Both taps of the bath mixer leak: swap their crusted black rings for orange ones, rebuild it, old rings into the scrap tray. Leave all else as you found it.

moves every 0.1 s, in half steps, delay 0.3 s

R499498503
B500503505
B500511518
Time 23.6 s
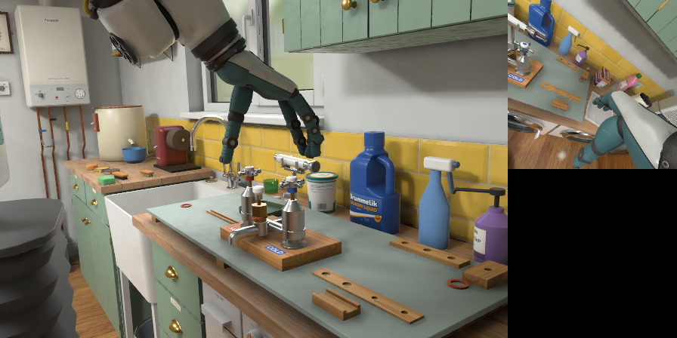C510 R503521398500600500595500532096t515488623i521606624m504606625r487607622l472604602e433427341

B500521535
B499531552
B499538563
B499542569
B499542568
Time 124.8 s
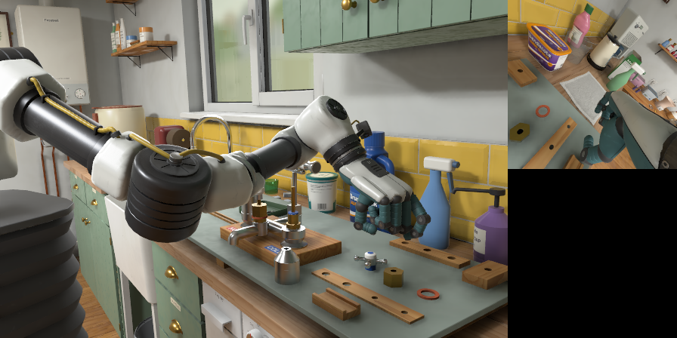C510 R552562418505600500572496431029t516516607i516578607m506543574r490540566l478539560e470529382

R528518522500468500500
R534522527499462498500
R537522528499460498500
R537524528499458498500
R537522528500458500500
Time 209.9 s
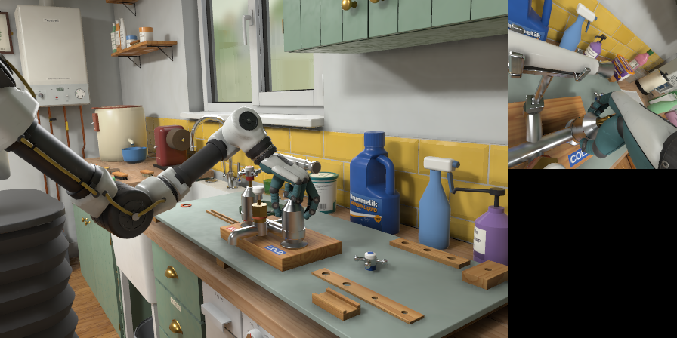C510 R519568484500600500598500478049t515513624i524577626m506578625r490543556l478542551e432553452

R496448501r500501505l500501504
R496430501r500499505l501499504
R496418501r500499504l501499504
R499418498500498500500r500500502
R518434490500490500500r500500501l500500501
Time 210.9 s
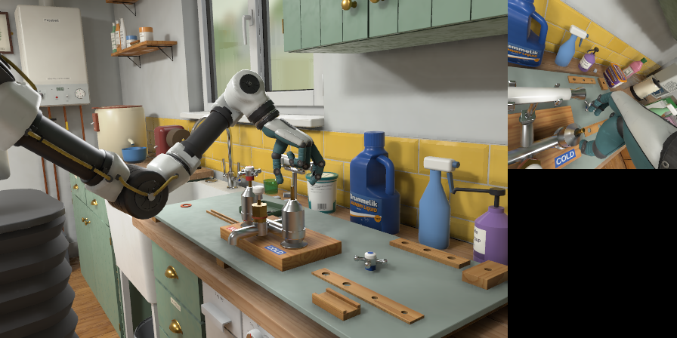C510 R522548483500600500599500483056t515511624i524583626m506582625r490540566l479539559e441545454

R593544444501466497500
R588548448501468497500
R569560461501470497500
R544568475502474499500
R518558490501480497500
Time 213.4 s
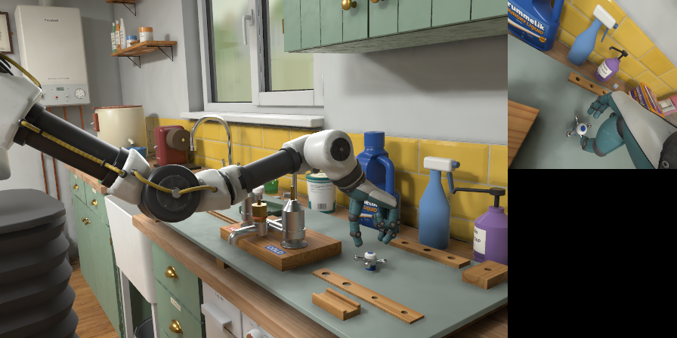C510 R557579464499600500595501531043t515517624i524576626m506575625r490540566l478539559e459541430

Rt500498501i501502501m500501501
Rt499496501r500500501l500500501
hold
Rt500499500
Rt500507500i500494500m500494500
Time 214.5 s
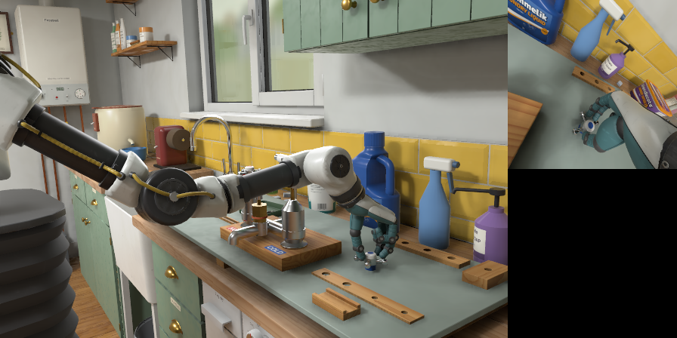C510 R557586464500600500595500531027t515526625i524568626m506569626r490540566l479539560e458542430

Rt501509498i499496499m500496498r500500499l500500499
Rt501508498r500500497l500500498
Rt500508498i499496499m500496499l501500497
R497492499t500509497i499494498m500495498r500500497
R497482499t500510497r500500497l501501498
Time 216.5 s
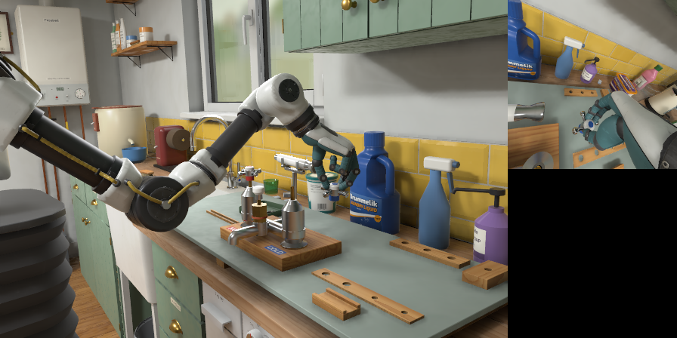C510 R537548472503599517600498495015t515531624i524561626m506562625r490543557l478541551e451547437

R454482519504510501500
R474488511503506501500
R487494504
hold
hold
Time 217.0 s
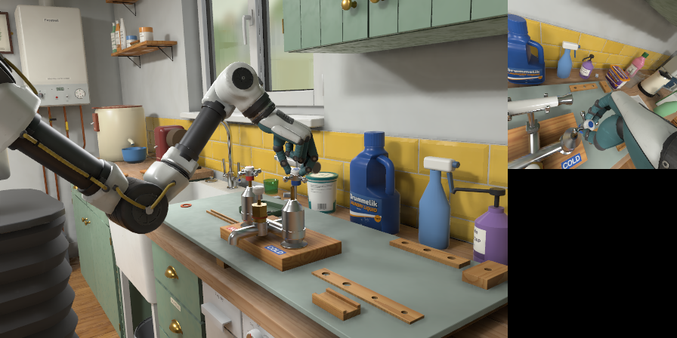C510 R519542480506597524598499479015t515531624i524561626m506562625r490543557l478541551e440550448

R493502504498500494500
R487508506498498488500
R487514506
R490512503
R497506505
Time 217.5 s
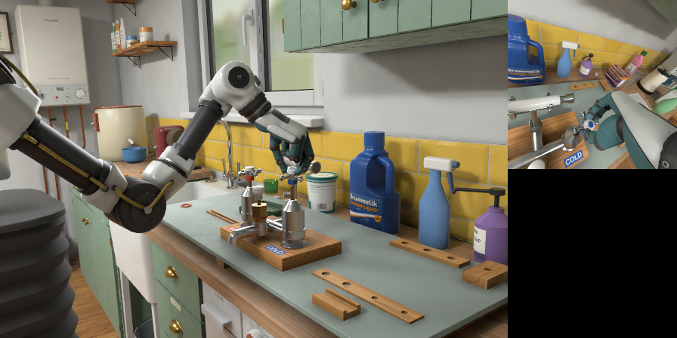C510 R518542481506597523597499477015t515532624i524561626m506562625r490543557l478541551e439550450

R501502508
R500500513496502499500
R499500517490502501500
R499498517484500503500
R499496515478500505500
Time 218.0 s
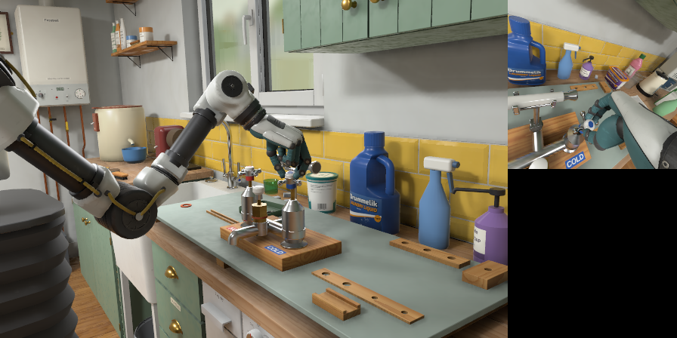C510 R517544482510597523597495478015t515531624i524561626m506562625r490543557l478541551e435552450

R499498511477500506500
R498500507477502506500
R497504503480502504500
R496506501486500502500
R496506501492500502500t502521493i498488496r499500499l500501500
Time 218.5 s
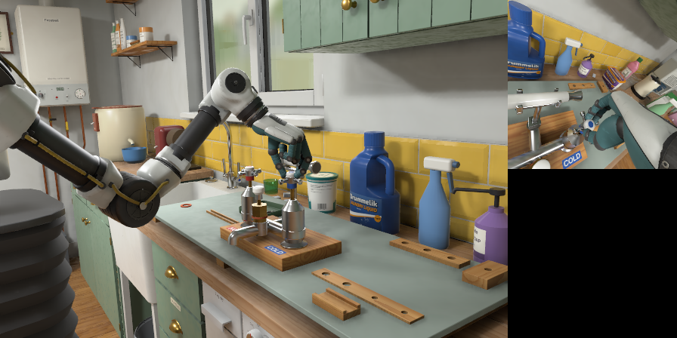C510 R518544484508599510597494478015t515532624i524561626m506562625r490543557l478541551e435548455

hold
hold
hold
R496506499
R496510499
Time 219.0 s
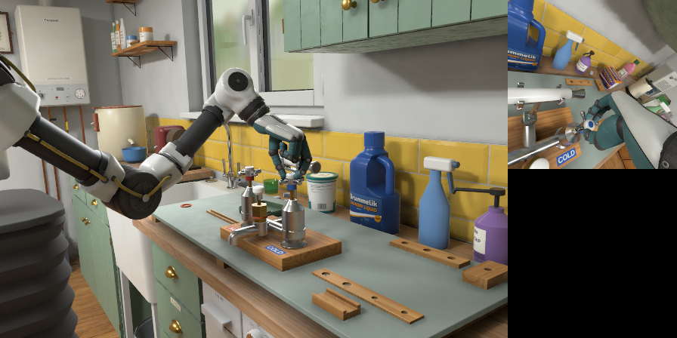C510 R518545485506600499597494478015t515532624i524561626m506562625r490543556l478542551e436545458

R497518499
R498522501
R496526501
R496528501
R496526501
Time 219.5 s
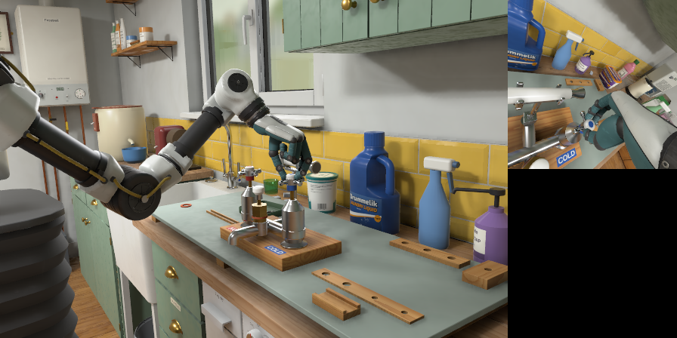C510 R518546484506600500597494478015t515532624i524561626m506562625r489543556l478542551e436546457

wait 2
R496510501t501511497i499495498m500495498
R496500501t500499500i500499500m500499500
R496498501t500498500i500502500m500502500
R496498501t500496500i500504500m500504500
Rt500491500i500512500m500511500r500499502l500499501
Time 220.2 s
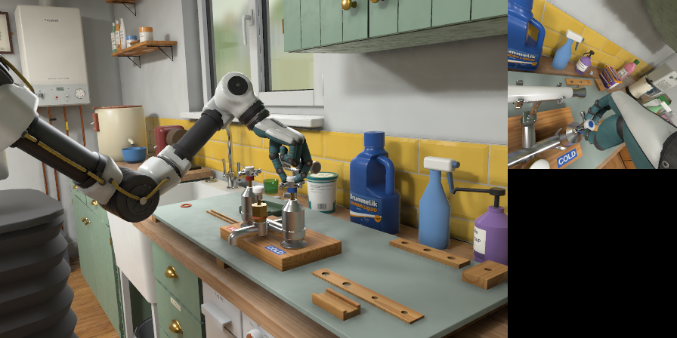C510 R518547484507600500597494478015t515532624i524561626m506562625r489543556l478542551e435547457

R494496500t500482500i501520499m500520500r501497503l501498505
R496486499t500487500i499517499m500514500r500498506l501499503
R497474499t500493500i499507500m500506500r500499504l501499505
R497454499i499500500l501499504
R500440494r500500502
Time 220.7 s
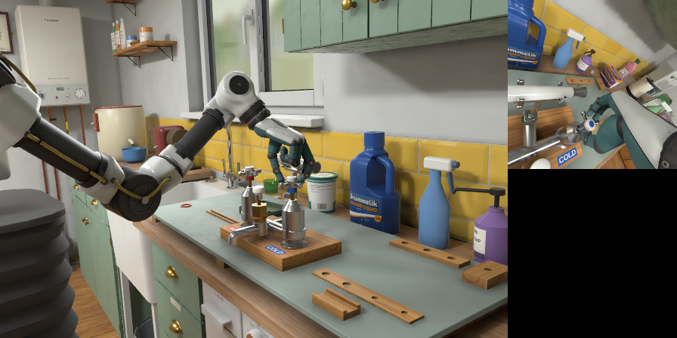C510 R518547485505600499597495478037t515521625i525573626m506574625r490541558l478541553e435546457

R512448465r500500502l500499502
R525470429i500499500r500500502
R535492402r500500502l500500501
R539500395r500500502
R539504395r500500502
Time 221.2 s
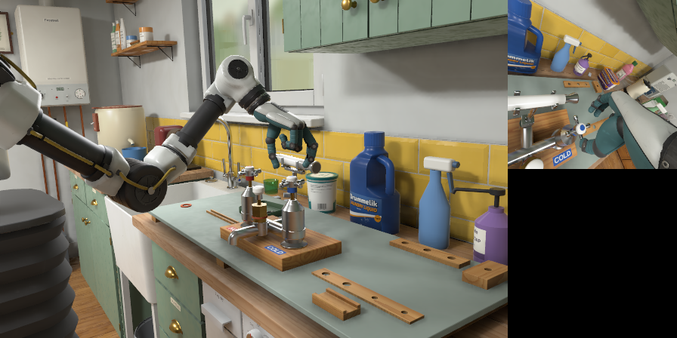C510 R518538483505600500597495478051t515514625i524580625m506580625r490540563l479539558e439542458

R536504398
R536504398
R536504398
R532502410
R526500424
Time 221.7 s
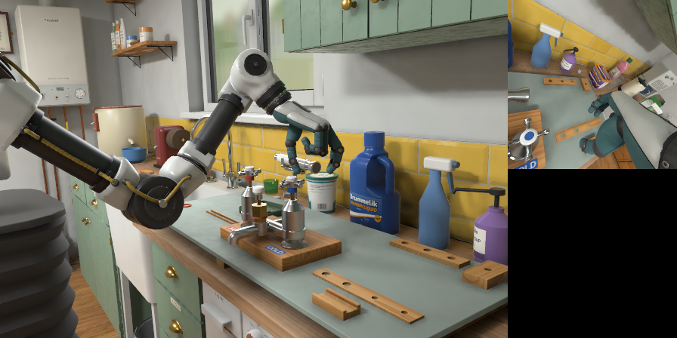C510 R528538458505600500597495478051t515514625i524579625m506580625r490540566l478539559e451547439

R518500446
R510498467
R504498486
R499496496
hold
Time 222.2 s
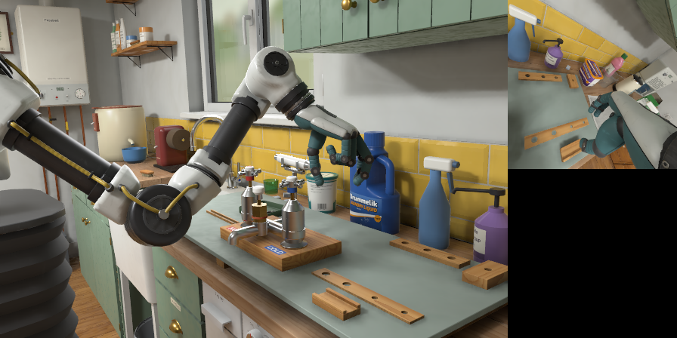C510 R536540438505600500597495478051t515514625i524579625m506580625r490540566l478539559e458547416

hold
B500502500
B502508500
B504517500
B506526500
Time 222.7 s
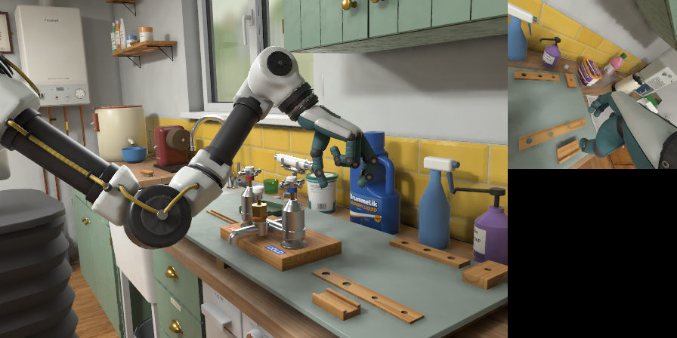C510 R536540436505600499597495478051t515514625i524579625m506580625r490540566l478539559e458547414

B508535500
B510544499
B511552499
B512557500
B514561500
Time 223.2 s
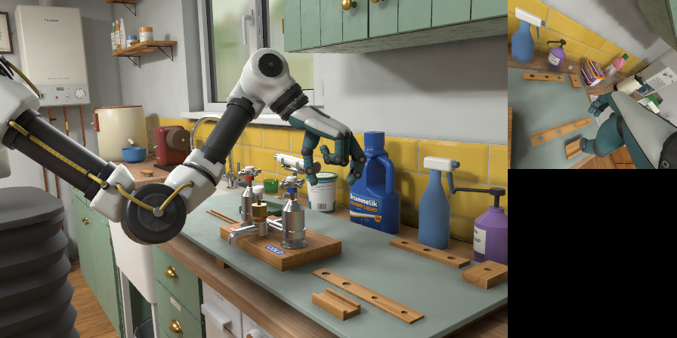C510 R532540445505600500597495478051t515514625i524579625m506580625r490540566l478539559e453547424

B515566499
B515569499
B515571500
B516572500
B516571499
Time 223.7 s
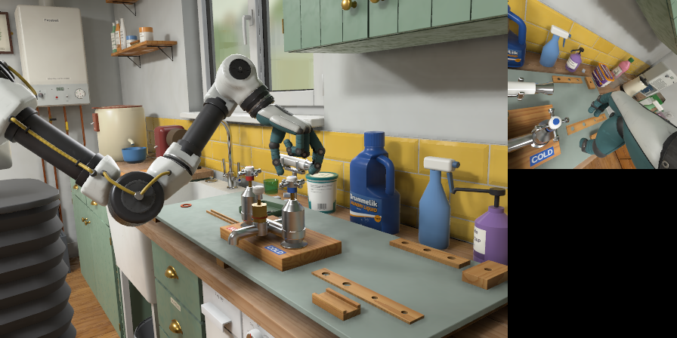C510 R518540472505600500597495478051t515514625i524579625m506580625r490540566l478539559e439547450

B516570499
B515566499
B514562500
B512557500
B511551500
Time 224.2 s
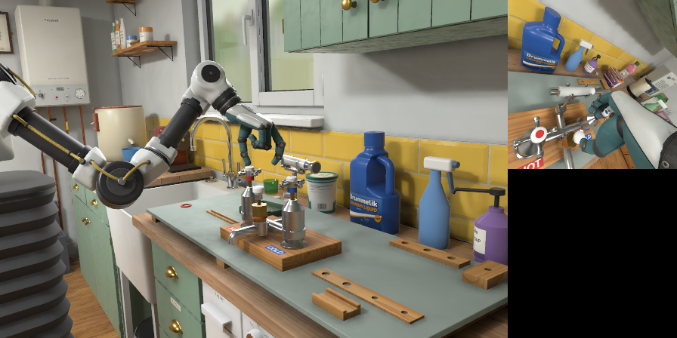C510 R500540505505600499597495477051t515514625i524579625m506580625r490540566l478539559e422547483

B510544499
B508536499
B506528500
B504518500
B502508500
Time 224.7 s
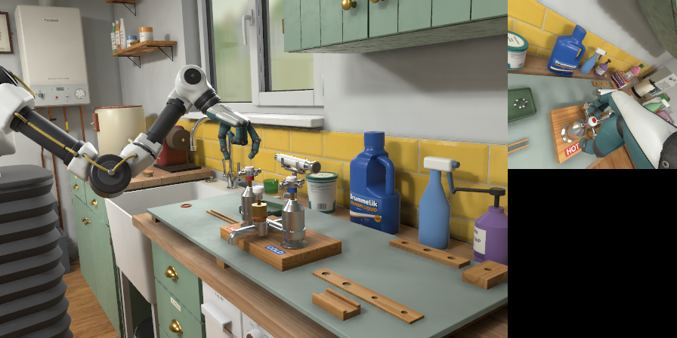C510 R487540531505600499597495477051t515514625i524579625m506580625r490540566l478539559e409547508

hold
hold
hold
hold
hold
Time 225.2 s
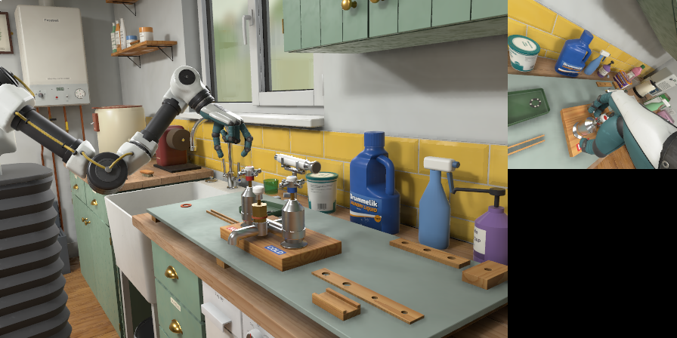C510 R483540539505600499597495477051t515514625i524579625m506580625r490540566l478539559e405547516

R501496496
R509498482501502502500
R525500460501504504500
R535500446501504504500
R539500439499506504500
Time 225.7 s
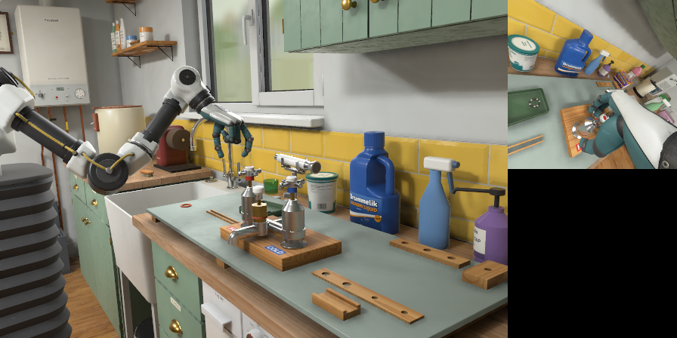C510 R484540538505600499597495477051t515514625i524579625m506580625r490540566l478539559e405547516

R538500441499506504500
R528498457
R518498471501502502500
R506496487
hold
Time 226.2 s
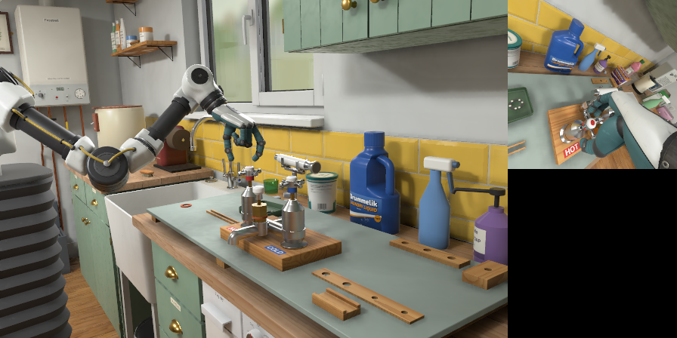C510 R492541526501600500596499474051t515514625i524579625m506580625r490540566l478539559e409542506

hold
hold
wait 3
R498508501
R499522503
R498540501
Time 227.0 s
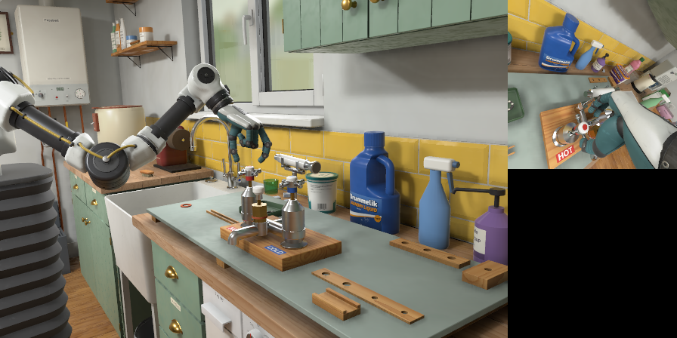C510 R494541522500600500596500473051t515514625i524579625m506580625r490540566l478539559e410540503

R496548501
R496544501
R496530501500500500500
hold
hold
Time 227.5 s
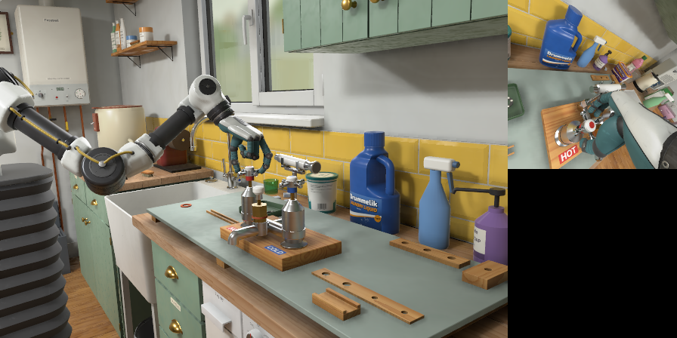C510 R495550522500600500596500473051t515514625i524579625m506580625r490540566l478539559e408543502

R496496501
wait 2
Rt500505500i500495500m500495500
hold
Rt500505500i500495500m500495500
Rt500504500i500496500m500495500
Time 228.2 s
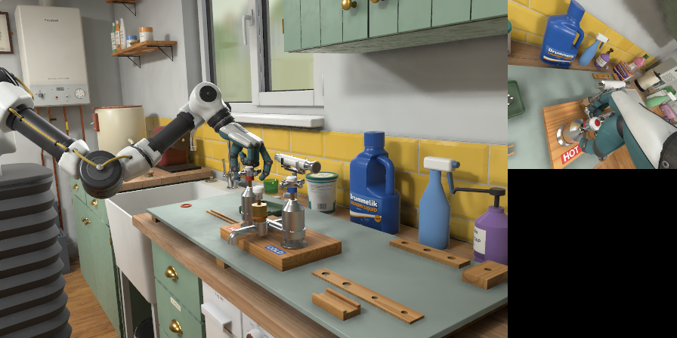C510 R495553522500600500596500473050t515514625i524579625m506579625r490540566l478539559e406544501

Rt500504500i500496500m500495500
Rt500504500i500496500m500495500
Rt500505500i500496500m500495500
Rt500505500i500496500m500495500
Rt500505500i500496500m500495500
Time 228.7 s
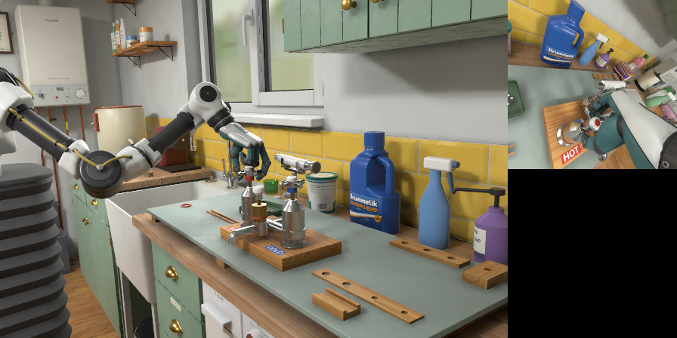C510 R495553522500600500596500473035t515521625i524571625m506571625r490540566l478539559e406544501

Rt500505500i500496500m500495500
Rt500505500i500496500m500495500
Rt500505500i500496500m500495500
Rt500500499i500496500m500495500
Rt500503499i499500500m500499499
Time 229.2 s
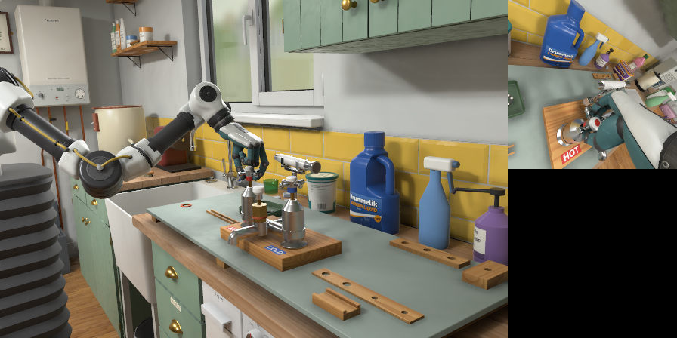C510 R495553522500600500596500473021t515528625i524565625m506563625r490540566l478539559e406544501

Rt501511497i499498499m500496498r500500499l501500499
Rt502520494i499495498m500494496r500500497l501500497
Rt502523492i499491497m499490495
Rt501521493m499489495r500500497
R498490501r500500497l501501498
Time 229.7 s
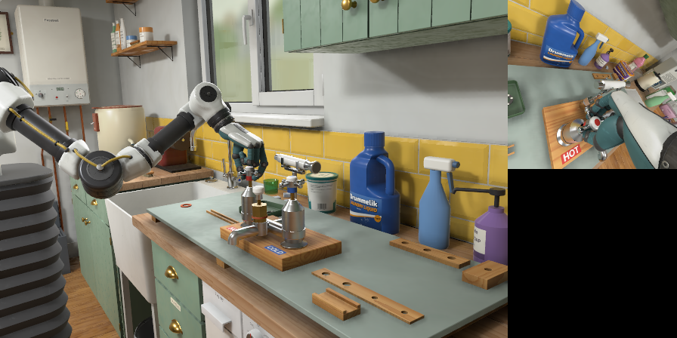C510 R495553522500600500596500473016t516530624i523563625m506561625r490540565l479539559e406544501

R498482501t500516495i500493498m500490496l501501498
R498470501t500513496i500495499m500492497r500500497l500501498
R498458501t500516495i500494498m499491496r500500497l500500498
R498448501t501519494m499490496l500500498
R494446500t501521493i499493498m499489495r500501498l500501498
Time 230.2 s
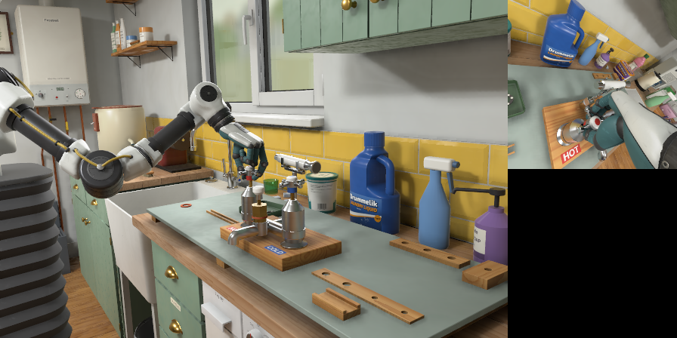C510 R495552522499600500596501473015t516531624i523562625m507561625r490540561l479540555e407544501

R491464511500498500500r500501498l500501498
R491480530500492500500
R488500559500488500500r500501499l500501499
R481524582500484500500
R474540601500480500500
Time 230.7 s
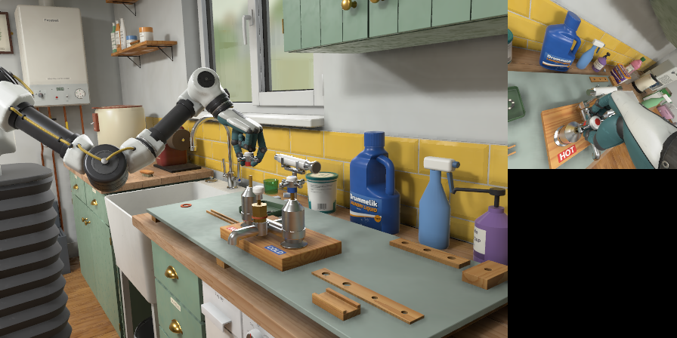C510 R494543523500600500596500473014t515532624i523561625m506561625r490541557l478541552e409541503

R472548608500480500500r499501499
R473548605500480500500
R473548605500480500500
R475548605500480500500
R473548605500480500500
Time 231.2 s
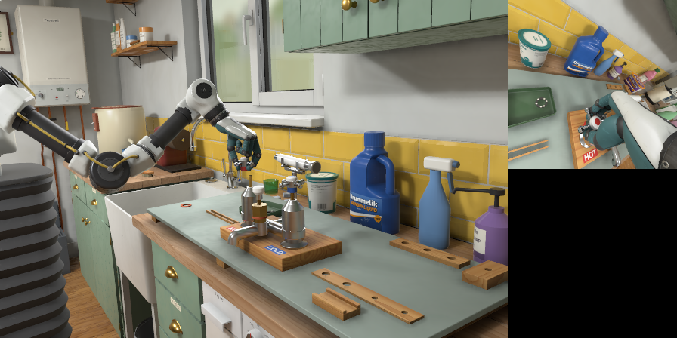C510 R490551545500600500599500488014t515532624i523561625m506561625r490542556l478542551e405546518

R473548605500480500500
R473548605502478499500
R473548605502480499500
R473548605500480500500
R474548601500480500500
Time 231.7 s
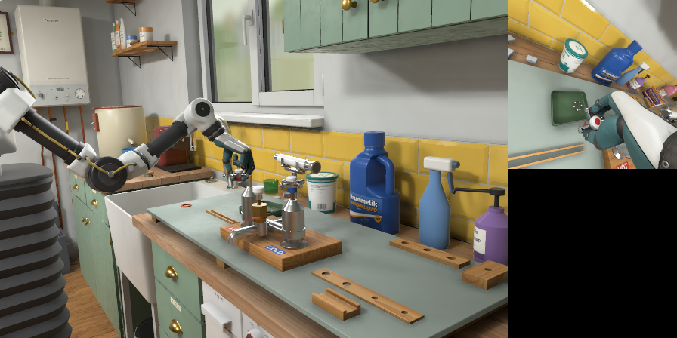C510 R485564570500600499600500504014t515532624i523561625m506561625r490542556l478542551e397550535

R476548594501480497500
R483552571501484497500
R488560540500490500500
R494562515
R496556501502498499500
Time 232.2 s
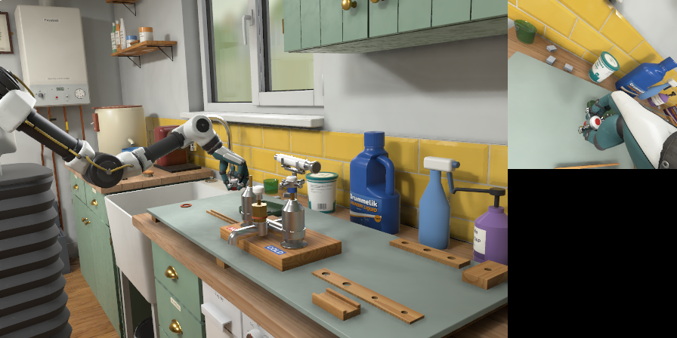C510 R480576594500600500598500521014t515532624i523561625m506561625r490542556l478542551e389549549

R497542499
R497528499
R496514499
hold
hold
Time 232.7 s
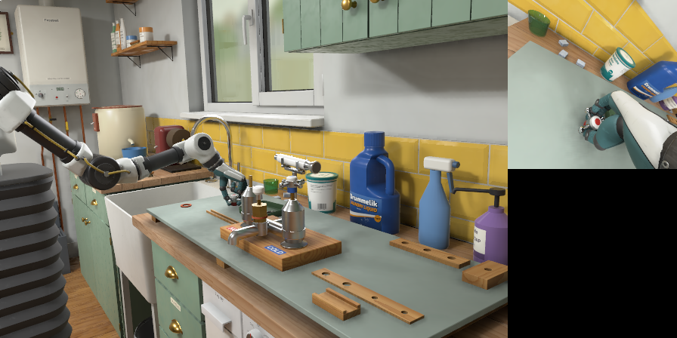C510 R479590597500600500597500524014t515532624i523561625m506561625r490542556l478542551e387551550

hold
Rt500510497i500496499m500494498
R498498501t500499500i500499500m500499500
Rt500498500i500502500m500502500
Rt500496500i500504500m500504500
Rt500490500i500511500m500512500r500499502l500499501
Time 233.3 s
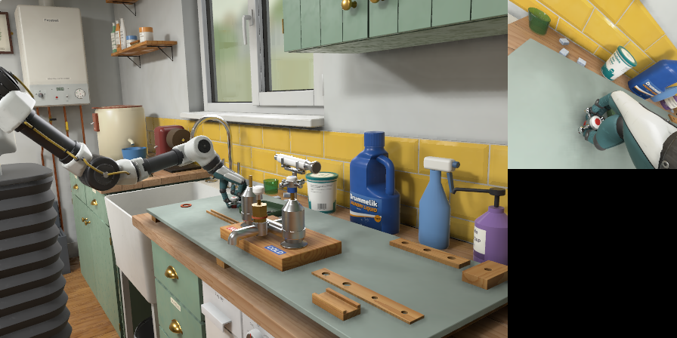C510 R479591597500600500597500524015t515531624i524562625m507561625r490542556l478542551e387551550

Rt500475500i501526500m499526499r501497503l501498505
Rt500470499i500525500m499530498r500499506l500499503
R496496499t500473498i500514500m499526497r500500504l501499505
R497486499t500483497i500502500m500506500r500500503l501499504
R498470501t500501500m500495501r500500502
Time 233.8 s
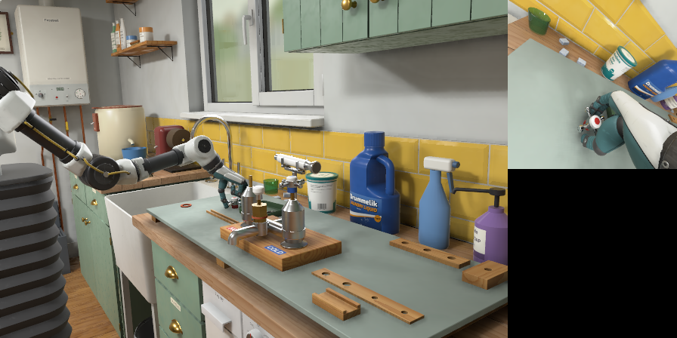C510 R479591597500600500597500524050t515515625i524581626m506580625r490540559l478540554e387551550

R498446501t500509502i500499500m501491502r500500502l500499502
R499428496500502500500t500511502r500500502
R502418474498508501500r500500502l500500501
R510420446498516501500m500499500r500500502
R515426417500522500500
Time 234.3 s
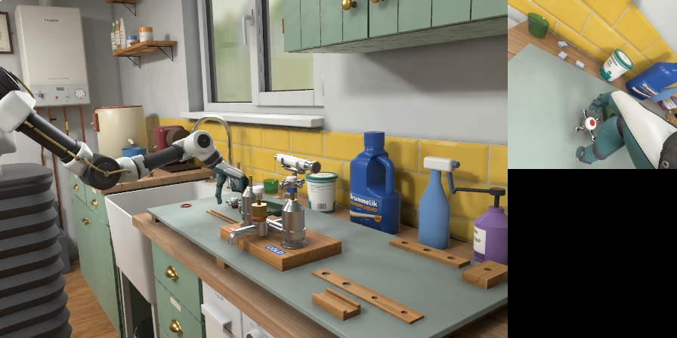C510 R479585597500600500597500524071t515502624i524588625m506589625r490540564l479539559e387550550

R518434401500524500500
R520438393500524500500
R521440390500524500500
R521440390500524500500
R519438391498526501500
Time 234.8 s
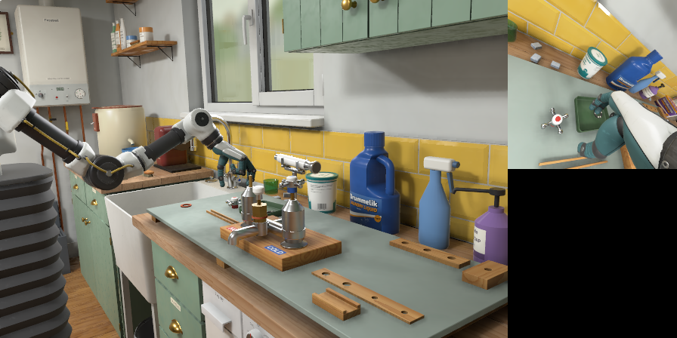C510 R482568581500600500600500510066t515506624i524588625m507587625r490540566l479539559e392550545

R520438393498526501500
R520438395498524501500
R520440393500524500500
R519438391500524500500
R519438391500524500500
